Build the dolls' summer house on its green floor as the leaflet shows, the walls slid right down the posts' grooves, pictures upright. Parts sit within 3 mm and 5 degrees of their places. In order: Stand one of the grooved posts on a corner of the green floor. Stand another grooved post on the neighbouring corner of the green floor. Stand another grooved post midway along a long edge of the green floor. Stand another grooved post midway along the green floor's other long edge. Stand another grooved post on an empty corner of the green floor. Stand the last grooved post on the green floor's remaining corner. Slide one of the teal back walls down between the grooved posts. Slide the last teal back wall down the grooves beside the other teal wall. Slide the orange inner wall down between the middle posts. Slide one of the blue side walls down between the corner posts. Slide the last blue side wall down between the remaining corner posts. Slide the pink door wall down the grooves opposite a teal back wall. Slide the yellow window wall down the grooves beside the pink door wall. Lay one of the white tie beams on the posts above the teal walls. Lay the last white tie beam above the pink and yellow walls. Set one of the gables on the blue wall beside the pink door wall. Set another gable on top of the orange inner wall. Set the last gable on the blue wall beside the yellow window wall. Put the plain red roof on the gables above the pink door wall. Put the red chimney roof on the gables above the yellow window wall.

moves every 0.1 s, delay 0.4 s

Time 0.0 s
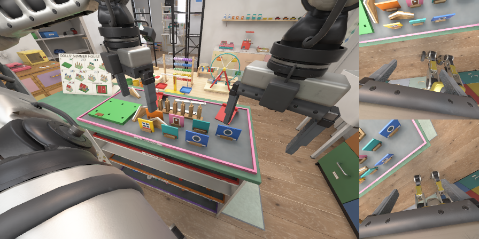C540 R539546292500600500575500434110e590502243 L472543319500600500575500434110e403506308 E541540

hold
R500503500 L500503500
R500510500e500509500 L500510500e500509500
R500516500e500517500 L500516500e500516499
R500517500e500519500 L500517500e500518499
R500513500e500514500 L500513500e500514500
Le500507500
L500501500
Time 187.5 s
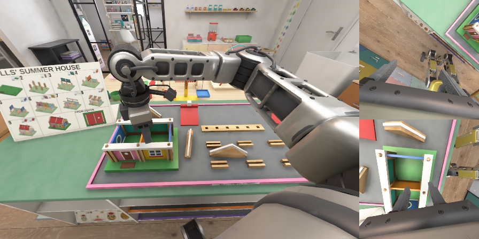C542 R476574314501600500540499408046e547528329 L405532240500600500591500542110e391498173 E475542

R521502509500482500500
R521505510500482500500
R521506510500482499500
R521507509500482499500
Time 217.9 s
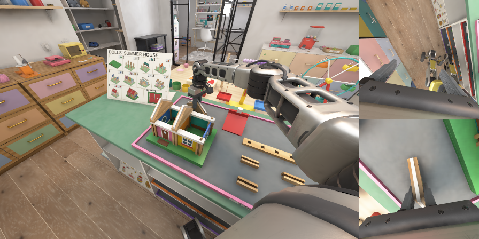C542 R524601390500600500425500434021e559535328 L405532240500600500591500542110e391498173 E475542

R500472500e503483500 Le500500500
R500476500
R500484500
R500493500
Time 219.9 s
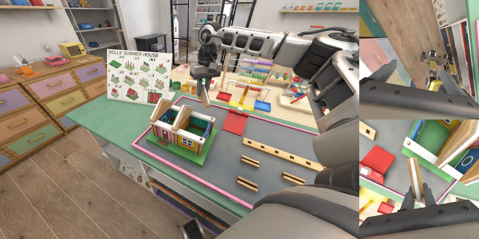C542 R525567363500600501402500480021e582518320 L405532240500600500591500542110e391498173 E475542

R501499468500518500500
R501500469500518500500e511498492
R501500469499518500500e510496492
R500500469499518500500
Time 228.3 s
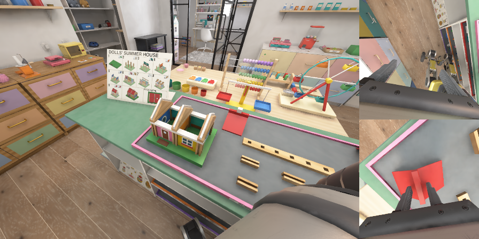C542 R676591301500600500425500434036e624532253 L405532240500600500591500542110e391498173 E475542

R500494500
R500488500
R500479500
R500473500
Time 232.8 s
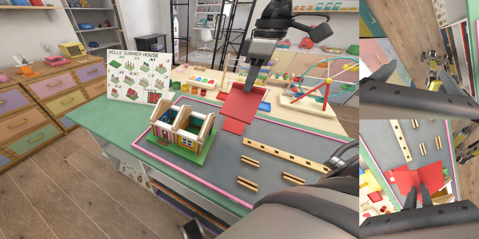C542 R545542333501600499443500418013e601489288 L405532240500600500591500542110e391498173 E475542

R450509513501497501500e464504530
R452509513e465511532
R452509512501498500500e464515531
R453510512501497500500e463516527
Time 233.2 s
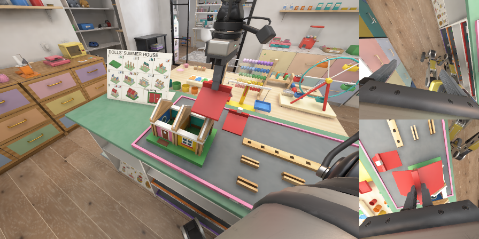C542 R526545337501600499447499416013e587483296 L405532240500600500591500542110e391498173 E475542

R459512511501497501500e467517522
R468514509501498501500e476524520
R482515505e487523516
R493513503e495514509
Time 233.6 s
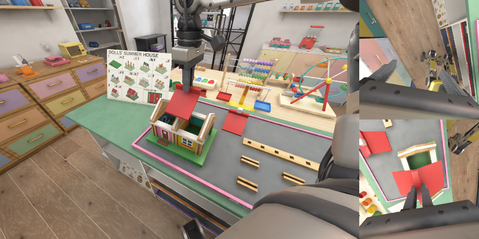C542 R502550343501600499450500413013e566489313 L405532240500600500591500542110e391498173 E475542

R498506501
hold
hold
R500500500
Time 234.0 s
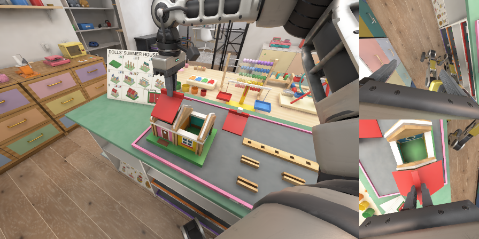C542 R492556345500600499452500413013e559497320 L405532240500600500591500542110e391498173 E475542

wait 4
R499505499
R499511499
R499511500
R500509501
R500507500
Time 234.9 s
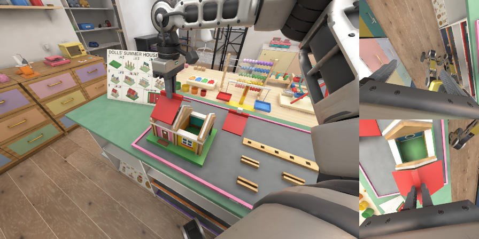C542 R492557345500600500452500412013e559498320 L405532240500600500591500542110e391498173 E475542

R500506500
R500505500
R500504500
R500503500
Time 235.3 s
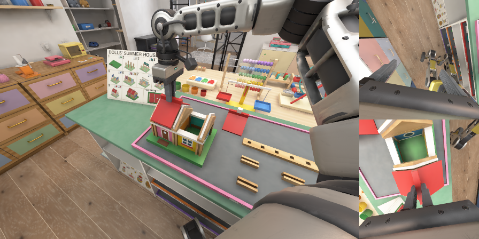C542 R492561345500600500452500412013e559499321 L405532240500600500591500542110e391498173 E475542

R500501500
hold
hold
R500501500500500500515
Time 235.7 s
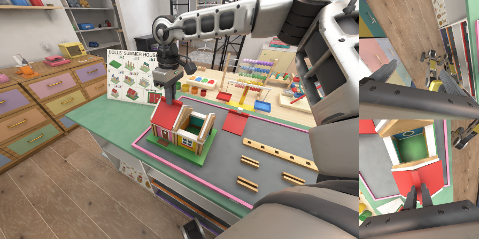C542 R492564345500600500452500412013e559499321 L405532240500600500591500542110e391498173 E475542

hold
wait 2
R501495500
R501485500
R509480502500500500516
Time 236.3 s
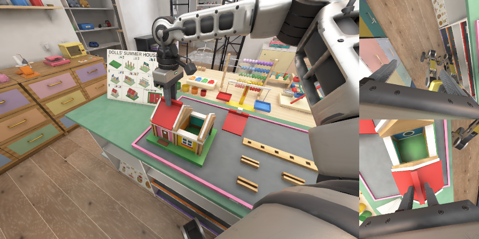C542 R492564345501600500452500412028e559499321 L405532240500600500591500542110e391498173 E475542

R523482505e521499495
R536489508e532504494
R544497509e537506492
R547504510e538510491
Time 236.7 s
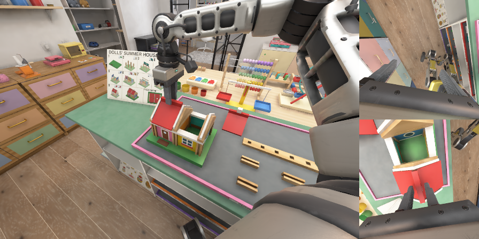C542 R492561345501600500452500412028e559498320 L405532240500600500591500542110e391498173 E475542

R546510510500501500500e535508489
R545515510e532507487
R544516509
R544517509
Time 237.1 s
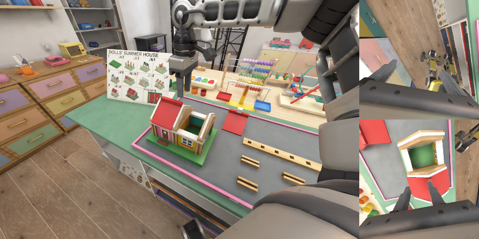C542 R509556349500600500452500412044e576500317 L405532240500600500591500542110e391498173 E475542

R545517510
R545517510
R545517509
R544517509
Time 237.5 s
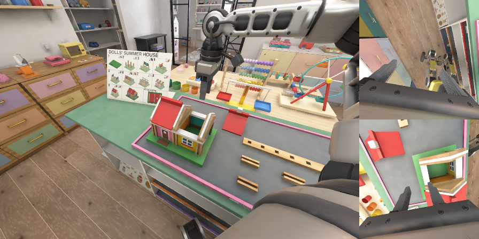C542 R529562353500600500451500413044e590505311 L405532240500600500591500542110e391498173 E475542

R544517510
R542516509
R537516508
R528514506e509513493
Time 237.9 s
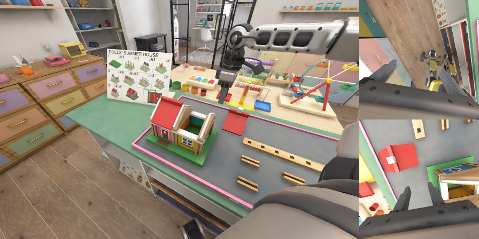C542 R549570357500600500451500413044e600513305 L405532240500600500591500542110e391498173 E475542

R518512504e505511497
R511509502
hold
hold
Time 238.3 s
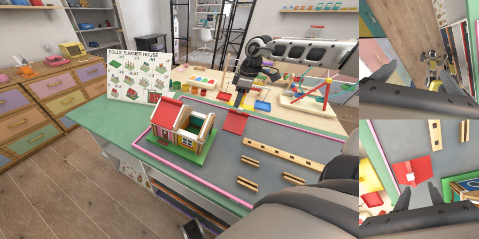C542 R565577361500600500451500413044e605518301 L405532240500600500591500542110e391498173 E475542

hold
hold
R500505501
R500511501
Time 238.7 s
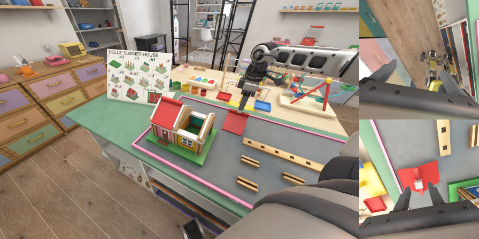C542 R571580362500600500451500413044e607521300 L405532240500600500591500542110e391498173 E475542

R500516500e499498501
R500517500e498497502
R499514500e498498502
R499510500e499500501
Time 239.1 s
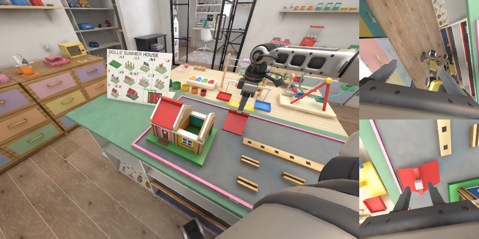C542 R571583362500600500451500413044e607521300 L405532240500600500591500542110e391498173 E475542

R500506500e500498499
Re499497500
R500501500
R500501500500501500500
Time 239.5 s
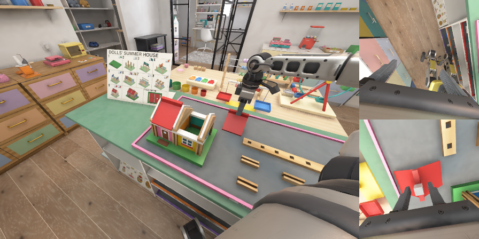C542 R571589362500600500451500413044e606520301 L405532240500600500591500542110e391498173 E475542

hold
hold
R500500500500500500460
R500500500500500500460
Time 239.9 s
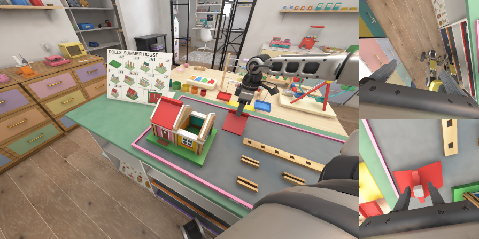C542 R571590362500600500451500413044e606519301 L405531240500600500591500542110e391498173 E475542

R500500500500500500460
R500500500500500500481
hold
hold
R500497500
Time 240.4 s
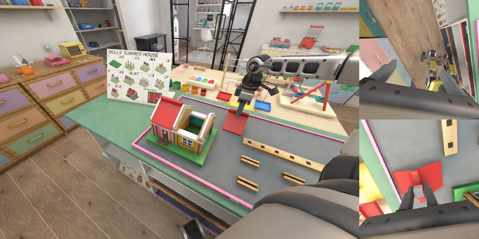C542 R571590362500600500450500413019e606519301 L405532240500600500591500542110e391498173 E475542

R500491500
R500483500
R500475500
R500472500
R500476500
R499484500
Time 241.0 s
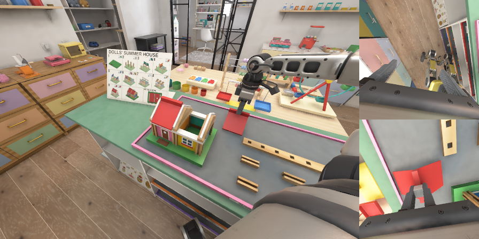C542 R571588362500600500450500413019e606519301 L405531240500600500591500542110e391498173 E475542

hold
R500498500
hold
hold
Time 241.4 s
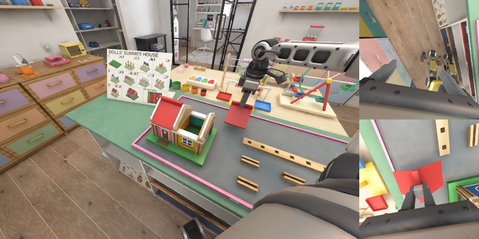C542 R571576362500600500450500413019e606517300 L405532240500600500591500542110e391498173 E475542

R495492498
R490481495
R484470492
R480463489
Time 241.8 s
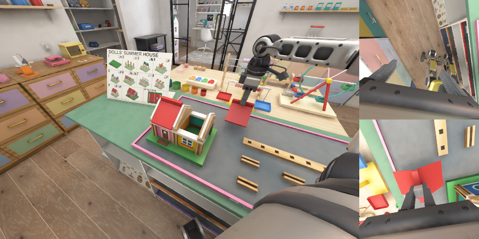C542 R571575362500600500450500413019e606516300 L405531240500600500591500542110e391498173 E475542

R477458488
R474457487e491482503
R470461484499499500500e489482504
R466466482
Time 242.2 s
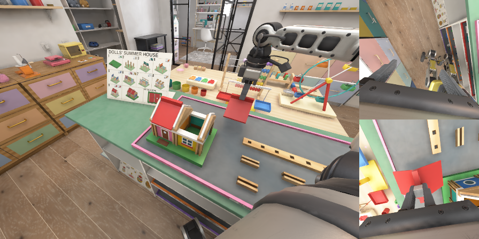C542 R565565359500600500450500413019e606514299 L405531240500600500591500542110e391498173 E475542

R461470481
R458476479
R456488478
R456500477e481485507
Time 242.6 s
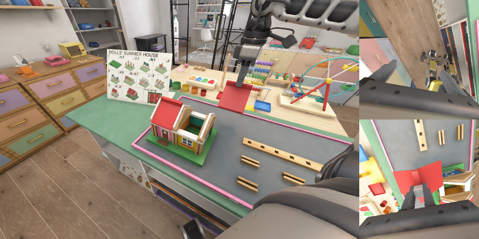C542 R551546352500600500451500413019e600503301 L405532240500600500591500542110e391498173 E475542

R456511478500499501500e480490509
R458520479e479492510
R465525482
R474526487
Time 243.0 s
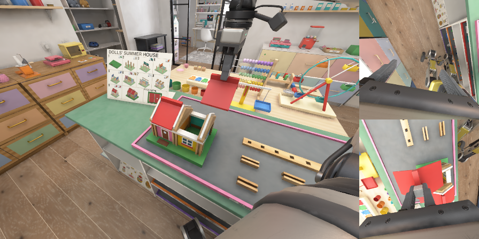C542 R532540342501600500451500413019e591494303 L405532240500600500591500542110e391498173 E475542

R485523493
R494518497
R499511499500500500500
hold
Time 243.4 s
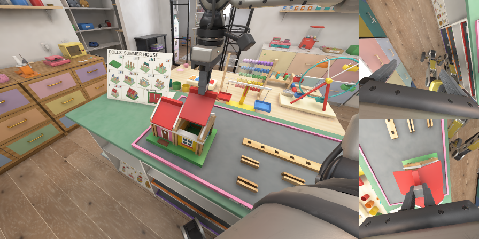C542 R517548335501600500452500412019e584491306 L405532240500600500591500542110e391498173 E475542

hold
hold
R500505500
R500510500500501500500
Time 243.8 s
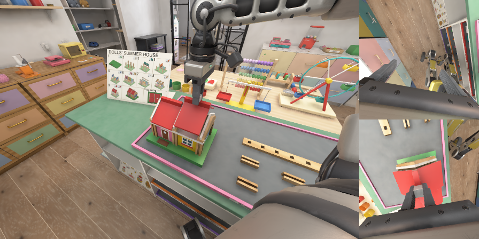C542 R514555333500600500452500412019e581492308 L405532240500600500591500542110e391498173 E475542

R500511500
R500509500
R500507500
R500505500
R500505500
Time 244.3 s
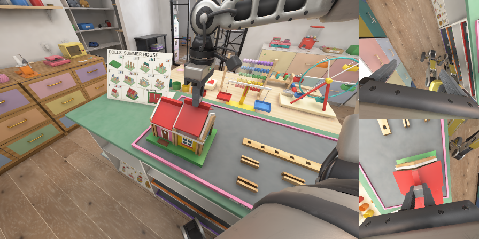C542 R514558333500600500451500413019e581492309 L405532240500600500591500542110e391498173 E475542

R500505500
R500503500
hold
hold
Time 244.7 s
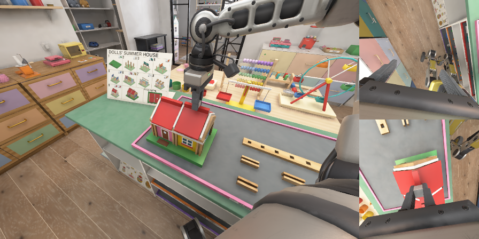C542 R514561333500600500451500413019e581493310 L405532240500600500591500542110e391498173 E475542

R500500500500500500515
hold
hold
hold
R500494499
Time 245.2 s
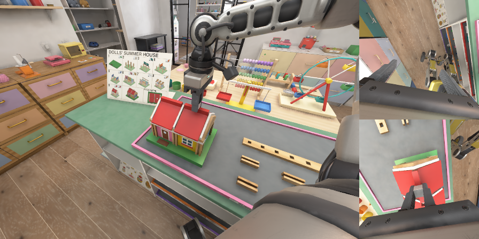C542 R514562333500600500451500413019e581493310 L405532240500600500591500542110e391498173 E475542

R501484498e503498497
R503472495e506496494
R505464490
R508462483
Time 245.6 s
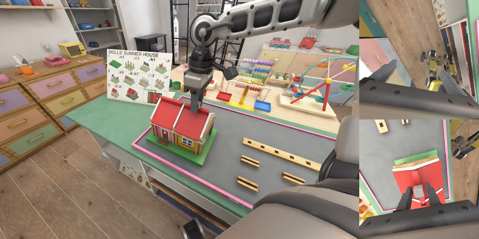C542 R514562333500600500451500413034e581493310 L405532240500600500591500542110e391498173 E475542

R512465475
R514472472
R514482472
R511490476
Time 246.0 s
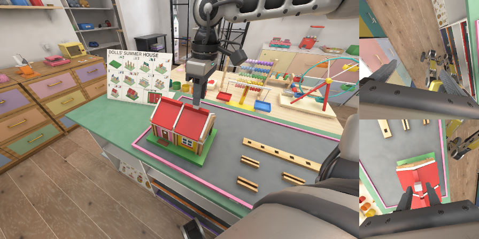C542 R516551331500600500451500413034e583491307 L405532240500600500591500542110e391498173 E475542

R509496482
R505499490
R502500496
hold
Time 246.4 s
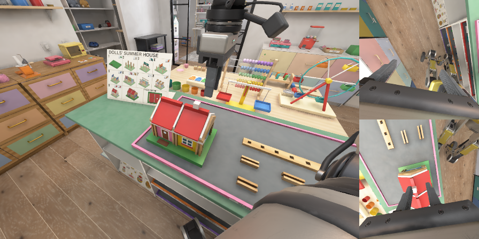C542 R521539319500600500451500413034e590489300 L405532240500600500591500542110e391498173 E475542

hold
hold
hold
hold
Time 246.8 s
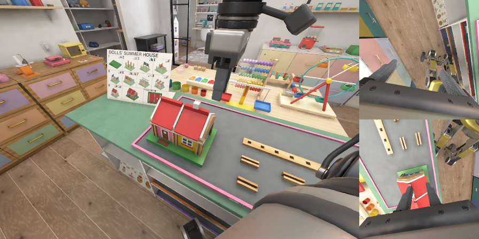C542 R524537314500600500451500413034e593489297 L405532240500600500591500542110e391498173 E475542

hold
hold
hold
hold
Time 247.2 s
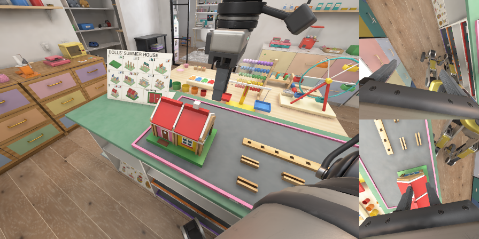C542 R524537314500600500451500413034e593489297 L405532240500600500591500542110e391498173 E475542

hold
hold
hold
hold
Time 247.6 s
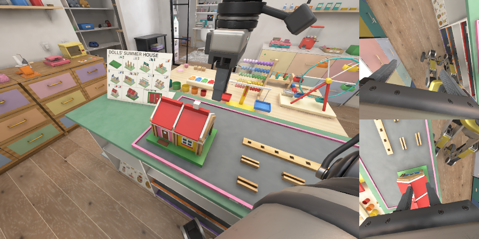C542 R524537314500600500451500413034e593489297 L405532240500600500591500542110e391498173 E475542

done
